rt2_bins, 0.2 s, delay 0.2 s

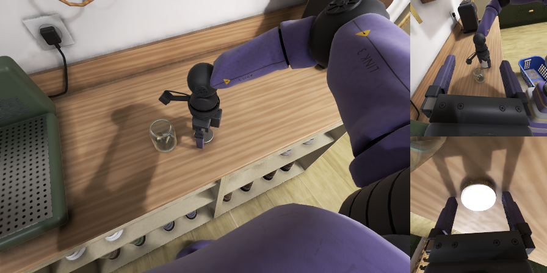R 367 -166 20, 0 0 -100, 76 -65 0, 68. L 318 140 334, 9 -99 -7, -94 -6 -34, 68. Camera 102 -32 459, 48 -25 -84, -46 -89 0

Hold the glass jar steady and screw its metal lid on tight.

0 128 128 128 128 128 128 150 128 128 128 128 128 128 0
